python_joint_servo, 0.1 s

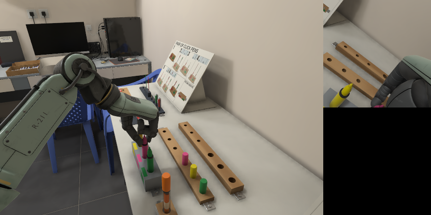R joints -69 6 113 -29 -88 39, 345 445 111, 7 3 -100, 92 39 8, 0, tips 18 43 148, 22 68 149, 8 54 76, -13 51 67. Torso joints 685. Camera 435 -18 450, -7 89 -45, 100 7 -2
arm.servo_j([-1.205, 0.107, 1.968, -0.498, -1.531, 0.683])
arm.gripper.move(0.000)
arm.move_thumb(0.018, 0.043, 0.148)
arm.move_index(0.022, 0.068, 0.149)
arm.move_middle(0.008, 0.054, 0.076)
arm.move_ring(-0.013, 0.051, 0.067)
torso.move(0.685)

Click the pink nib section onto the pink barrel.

arm.servo_j([-1.204, 0.111, 1.976, -0.498, -1.540, 0.677])
arm.move_thumb(0.020, 0.054, 0.145)
arm.move_index(0.024, 0.056, 0.145)
arm.move_ring(-0.014, 0.052, 0.067)
